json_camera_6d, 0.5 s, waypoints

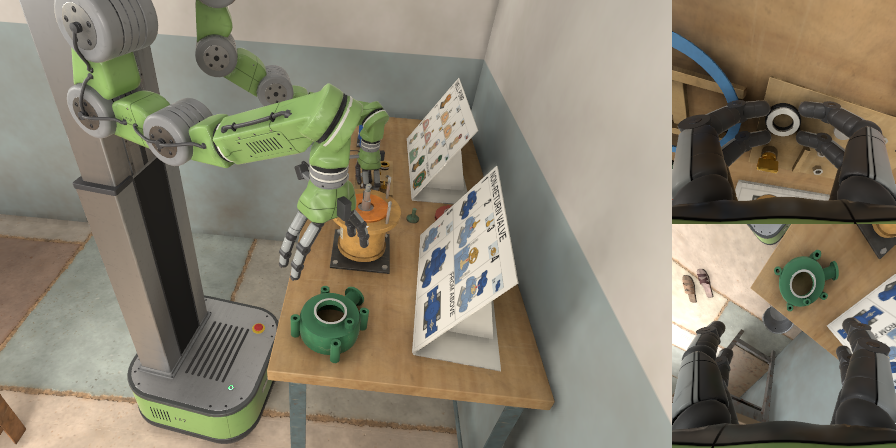R -19 47 792, -5 78 62, 80 -34 49, 126, tips 18 -74 147, 18 74 147, -18 74 147, -18 -74 147. L 100 -121 1491, -4 78 62, -18 -62 76, 28, tips 18 22 131, 18 -22 130, -18 -22 130, -18 22 130. Base. Camera 836, 5 -78 -62
{"right": {"position": [-0.019, 0.047, 0.792], "rotation": [-0.593, -0.521, 0.614, 0.803, -0.339, 0.490], "gripper": 0.126, "thumb": [0.018, -0.074, 0.147], "index": [0.018, 0.074, 0.147], "middle": [-0.018, 0.074, 0.147], "ring": [-0.018, -0.074, 0.147]}, "left": {"position": [0.100, -0.121, 1.491], "rotation": [-0.982, 0.082, -0.170, -0.184, -0.620, 0.763], "gripper": 0.028, "thumb": [0.018, 0.022, 0.131], "index": [0.018, -0.022, 0.130], "middle": [-0.018, -0.022, 0.130], "ring": [-0.018, 0.022, 0.130]}, "base": [0.000, 0.000, 0.000]}

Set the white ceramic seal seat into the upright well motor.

{"right": {"position": [-0.019, 0.047, 0.792], "rotation": [-0.593, -0.521, 0.614, 0.804, -0.339, 0.489], "gripper": 0.126, "thumb": [0.018, -0.074, 0.147], "index": [0.018, 0.074, 0.147], "middle": [-0.018, 0.074, 0.147], "ring": [-0.018, -0.074, 0.147]}, "left": {"position": [0.100, -0.121, 1.491], "rotation": [-0.982, 0.083, -0.169, -0.184, -0.620, 0.763], "gripper": 0.008, "thumb": [0.018, 0.017, 0.129], "index": [0.018, -0.012, 0.127], "middle": [-0.018, -0.012, 0.127], "ring": [-0.018, 0.012, 0.127]}, "base": [0.000, 0.000, 0.000]}
